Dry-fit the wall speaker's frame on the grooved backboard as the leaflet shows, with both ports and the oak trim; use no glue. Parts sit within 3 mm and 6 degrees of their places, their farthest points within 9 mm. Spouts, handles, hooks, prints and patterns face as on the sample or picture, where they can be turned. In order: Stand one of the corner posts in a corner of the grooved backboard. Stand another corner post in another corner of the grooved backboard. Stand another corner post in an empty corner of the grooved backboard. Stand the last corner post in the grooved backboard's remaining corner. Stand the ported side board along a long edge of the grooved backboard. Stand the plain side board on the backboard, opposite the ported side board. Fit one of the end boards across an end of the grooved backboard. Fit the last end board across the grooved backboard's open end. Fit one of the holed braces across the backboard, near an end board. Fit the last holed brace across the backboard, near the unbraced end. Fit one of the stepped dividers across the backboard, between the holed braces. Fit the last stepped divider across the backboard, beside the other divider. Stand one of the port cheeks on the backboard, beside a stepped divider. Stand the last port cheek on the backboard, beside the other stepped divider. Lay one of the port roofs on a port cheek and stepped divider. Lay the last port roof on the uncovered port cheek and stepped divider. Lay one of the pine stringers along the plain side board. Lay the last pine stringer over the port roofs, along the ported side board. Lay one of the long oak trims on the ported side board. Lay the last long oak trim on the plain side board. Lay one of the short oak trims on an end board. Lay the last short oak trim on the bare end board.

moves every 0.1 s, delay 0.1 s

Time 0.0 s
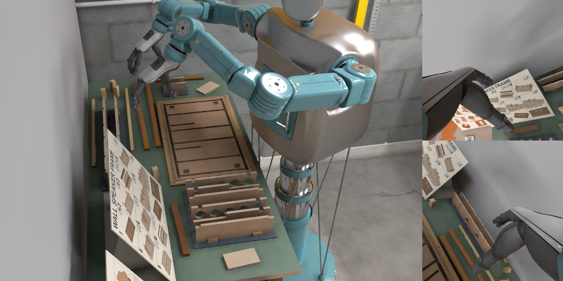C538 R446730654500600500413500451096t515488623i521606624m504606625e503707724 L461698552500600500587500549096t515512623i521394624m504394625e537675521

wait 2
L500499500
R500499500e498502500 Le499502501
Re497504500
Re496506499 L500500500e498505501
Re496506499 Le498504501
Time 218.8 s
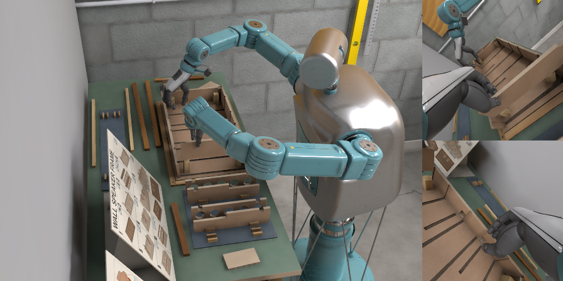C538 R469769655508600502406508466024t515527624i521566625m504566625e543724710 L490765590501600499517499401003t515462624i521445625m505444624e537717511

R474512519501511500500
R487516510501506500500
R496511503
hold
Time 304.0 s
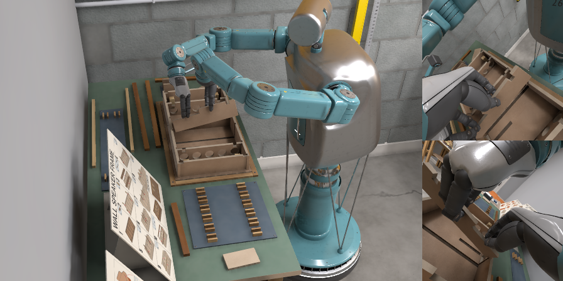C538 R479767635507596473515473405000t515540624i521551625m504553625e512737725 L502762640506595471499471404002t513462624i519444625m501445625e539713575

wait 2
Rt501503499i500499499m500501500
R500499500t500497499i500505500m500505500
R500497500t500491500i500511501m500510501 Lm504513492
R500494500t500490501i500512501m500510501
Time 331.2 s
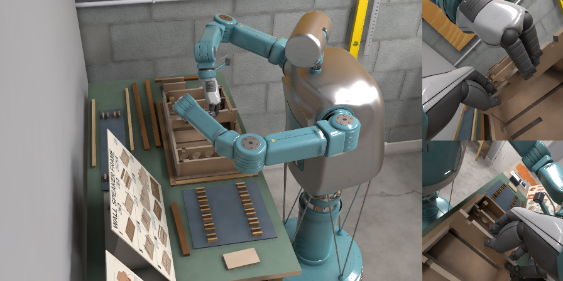C538 R503765633497598520517521404003t515537624i521554625m503555626e514720714 L480770630498596528518528406002t515461625i521444626m505443625e529737540

R499506500 L500506500
Re500498499 L500504500
R499502500
L498501500
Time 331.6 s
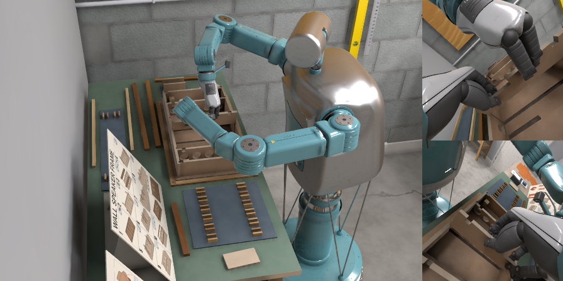C538 R503767633497598521517521404003t515537624i521554625m503555626e514720715 L480772630498596528518528406002t515461625i521444626m505443625e529738540

R497501500500500501500i499478488 L497501500500500501500
R498502500500500502500 L498502500500500502500
R500503499500500503500 L500502499500500503500
R501503498 L501502498
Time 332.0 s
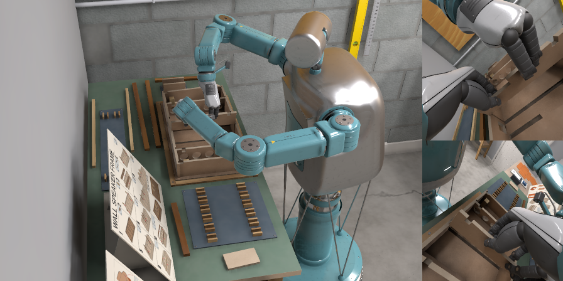C538 R503768632494598520517521404003t515537624i519554624m503555626e514721715 L479772630495596529517529406002t515461625i521444626m505443625e529738539

R501501497499500500500 L501502497499500500500
R499501501494500499500i500479489 L500501499494500499500
R498500505489500498500 L499501503489500498500
R498501509487500498500 L499501507486500497500
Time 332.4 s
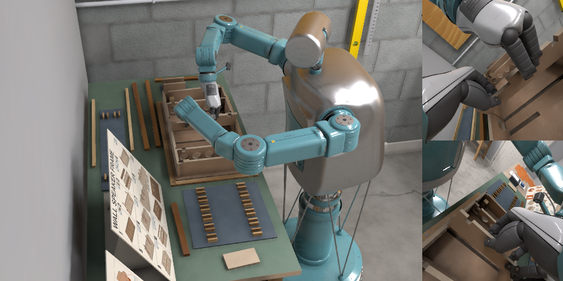C538 R503768633495599513517514402003t515537624i521554625m503555626e515723718 L479773630496598522517522404002t515461625i521444626m505443625e529736542

R498502510486500497500 L499503507486499497500t506464481e495479524
R498504510487500498500 L499504507487500498500e496482525
R498505509489500498500 L498505507489500498500
L499505504493500499500
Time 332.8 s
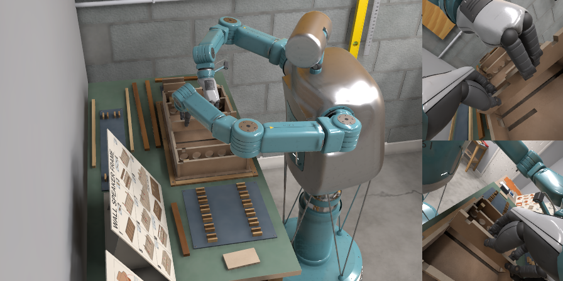C538 R503769636498600495517495402003t515537624i521554625m503555626e521729728 L479774632500600503518503402002t516462625i521444626m505444625e527729552

R498503502498500499500
hold
R499502501500500500500
Ri498477488
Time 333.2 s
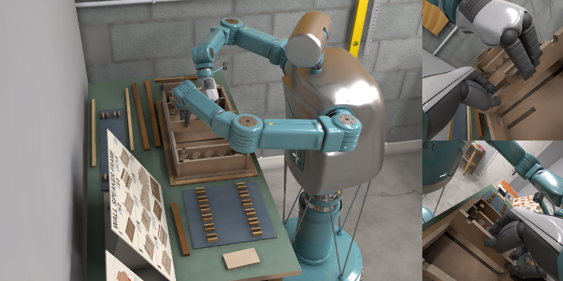C538 R502769636499600493517493402003t516537624i521554625m503555626e522730729 L479774632500600501518501402002t516462625i521444626m505444625e527728553

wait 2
R499508500500500500500 L500508500500500500500
R500515500499500500500 L500515500499500500500
R500521501 L500521500
R500523501 L499522500
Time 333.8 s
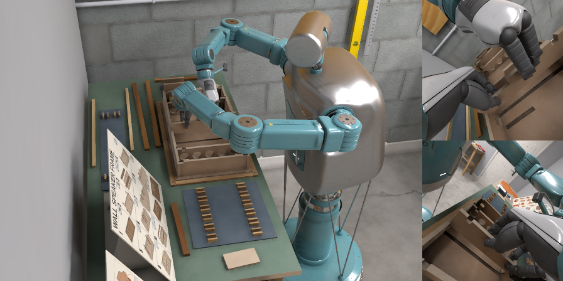C538 R502771636498600492517492402003t516537624i521554625m503555626e522731729 L479776632500600500518500402002t516462625i521444626m505444625e527729553

R499523500500499500500 L499523500
R499522500 L499523500
R499520500500500500500e500504500 L499520500
R499517500 L500517500500500500500
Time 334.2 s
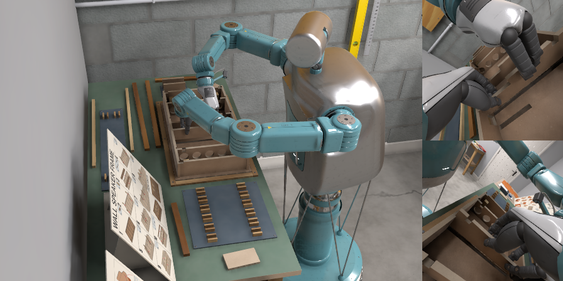C538 R502780636498600491518491402003t516537624i521554625m503555626e522735730 L479785632500600500518500402002t516462625i521444626m505444625e526735553

R500511500 L500511500
R501507500 L501508500
R501506500 L501506500
R501506500 L501506500e500499499
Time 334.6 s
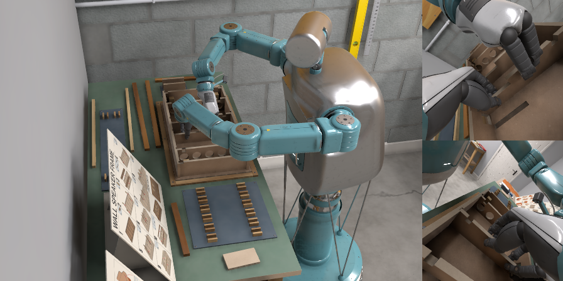C538 R502784636498600491517491402003t516537624i521554625m503555626e522736730 L479789632499600500518500402002t516462625i521444626m505444625e526736553

R501506500 L501506500
R500506500
L500506500500500500500
hold
